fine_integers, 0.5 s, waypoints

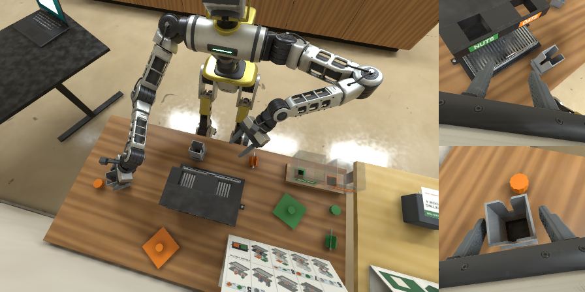R 642 -345 88, 39 -59 -71, -83 -55 0, 82. L 427 142 231, 50 -50 -70, -70 -71 0, 56. Base. Camera 719 152 933, -37 -10 -92, -26 97 -1
64240,-34494,8780,22988,-12389,9550,8213,42686,14163,23128,24537,-10064,10247,5551,0,0,0

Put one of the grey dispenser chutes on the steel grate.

64170,-34401,8772,23050,-12365,9557,4413,42717,14239,23058,24604,-10023,10255,5550,27,11,5
